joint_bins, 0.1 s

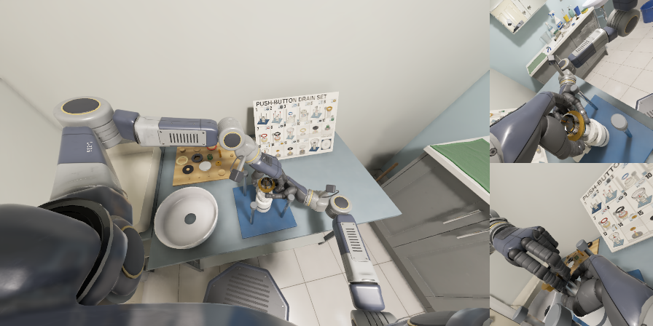R joints 67 16 -78 85 100 -67 -4, 406 5 138, -41 90 -14, 91 42 0, 14, tips 16 27 124, 15 66 125, 7 45 62, -10 43 56, -22 42 51. L joints 37 91 -100 105 101 -45 -21, 402 11 180, 0 1 -100, -12 99 1, 57, tips 15 -11 124, 24 -83 125, 6 -83 125, -10 -41 63, -21 -39 59. Torso joints 630. Base. Head 13 52. Camera 106 18 664, 60 14 -79, 23 -97 0

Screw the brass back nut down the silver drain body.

128 127 128 126 128 128 126 0 127 127 129 127 129 129 128 128 128 128 128 128 128 128 128 129 126 126 138 93 128 179 150 128 128 128 128 128 128 128 128 128 128 128 129 128 128 128 131 128 128 128 128 128
